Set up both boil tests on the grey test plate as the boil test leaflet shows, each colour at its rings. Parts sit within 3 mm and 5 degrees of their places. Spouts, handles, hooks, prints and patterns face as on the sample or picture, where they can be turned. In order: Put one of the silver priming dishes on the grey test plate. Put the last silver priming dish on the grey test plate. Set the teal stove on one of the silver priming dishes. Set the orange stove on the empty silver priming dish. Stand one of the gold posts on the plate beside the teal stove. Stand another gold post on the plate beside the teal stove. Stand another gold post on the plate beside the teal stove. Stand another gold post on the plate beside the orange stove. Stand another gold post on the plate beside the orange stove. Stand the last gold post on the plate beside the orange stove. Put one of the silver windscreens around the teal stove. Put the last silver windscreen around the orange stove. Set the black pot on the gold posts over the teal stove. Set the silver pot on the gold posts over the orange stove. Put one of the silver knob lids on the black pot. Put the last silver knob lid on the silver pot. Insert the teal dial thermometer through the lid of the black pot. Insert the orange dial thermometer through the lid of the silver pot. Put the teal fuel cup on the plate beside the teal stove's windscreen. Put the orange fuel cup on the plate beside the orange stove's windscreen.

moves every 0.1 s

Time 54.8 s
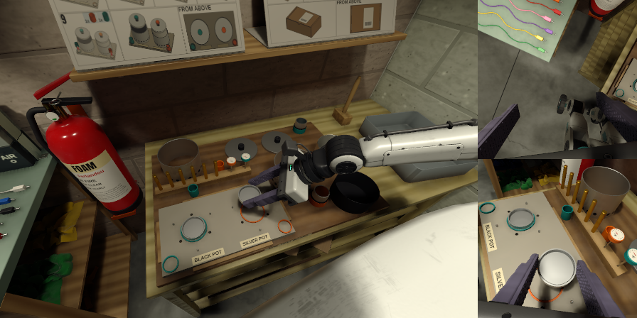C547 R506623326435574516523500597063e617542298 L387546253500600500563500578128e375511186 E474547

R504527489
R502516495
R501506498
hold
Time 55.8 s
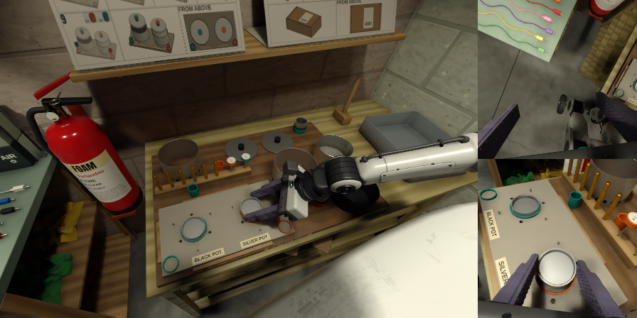C547 R508630323435574516523500597063e616544299 L387546253500600500563500578128e375511186 E474547

R500500501
hold
hold
R501505499
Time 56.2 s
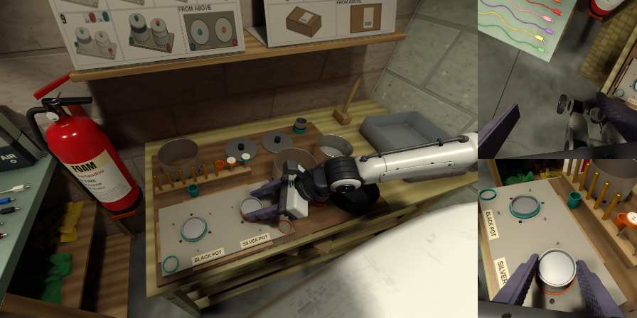C547 R508631324435574516523500597063e616544299 L387546253500600500563500578128e375511186 E474547

R502509498
R501509499
R500507500
R500504500
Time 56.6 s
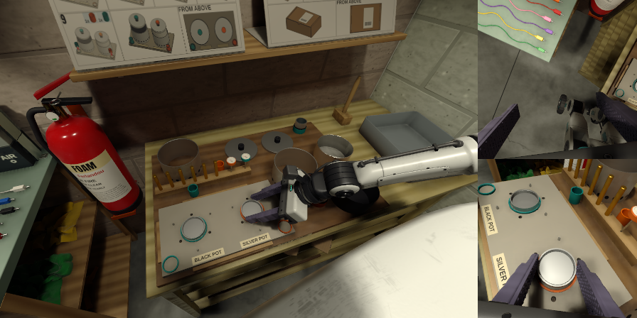C547 R508634323435574516523500597063e615545300 L387546253500600500563500578128e375511186 E474547

R500502500
hold
hold
R500500500
hold
hold
hold
R500500500500500500516
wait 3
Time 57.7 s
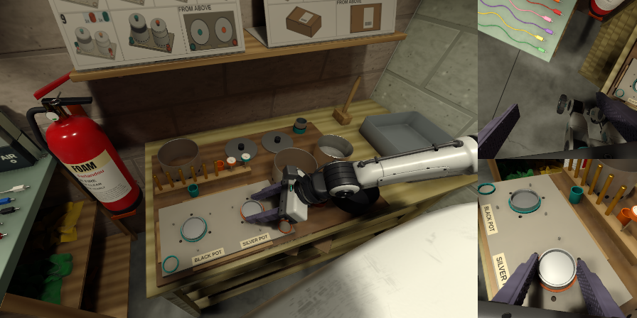C547 R508634323435574516523500597073e615545300 L387546253500600500563500578128e375511186 E474547

hold
hold
R500498500
R500492500
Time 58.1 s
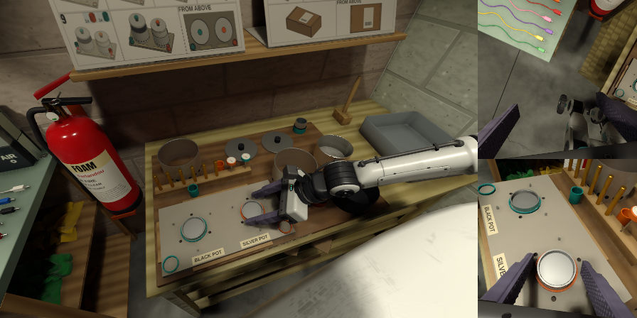C547 R508633323435574516523500597079e615545299 L387546253500600500563500578128e375511186 E474547

R501483503500501500500
R504473508500502500500
R508467516500503500497
R515467528500505499500
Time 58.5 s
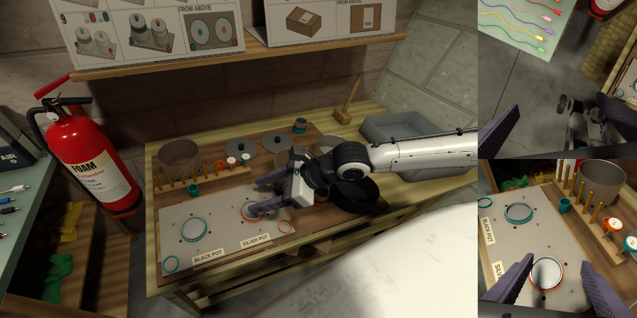C547 R511621329436575518527500596079e619541295 L387546253500600500563500578128e375511186 E474547

R521471538499508499500
R524477545499512499500
R526483549500514499494
R527487551500516498500
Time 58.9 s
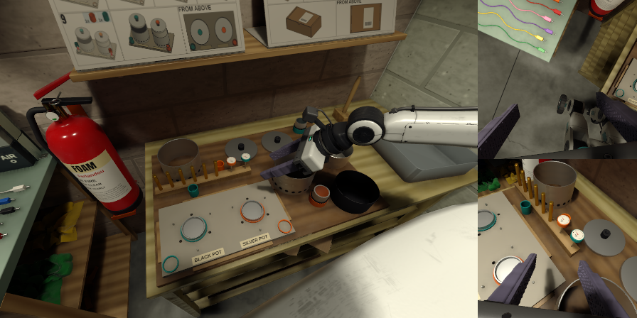C547 R522611349442576529544500590070e622539291 L387546253500600500563500578128e375511186 E474547

R528491551499518498497
R528494550499519498500
R528496549499519498497
R528497549499519498500
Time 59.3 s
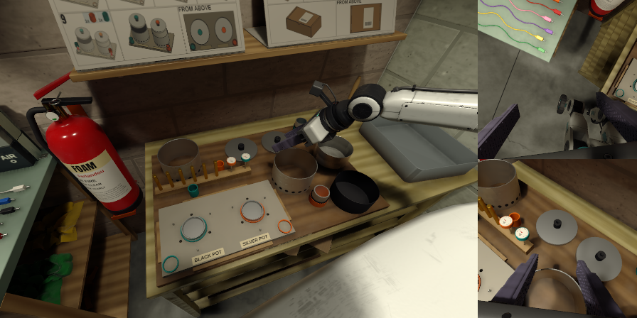C547 R535609371454578542568500573064e621539293 L387546253500600500563500578128e375511186 E474547

R528499549499519498500
R528501549499519498500
R529503549499519498500e486499519
R529504549499518499500e484498520
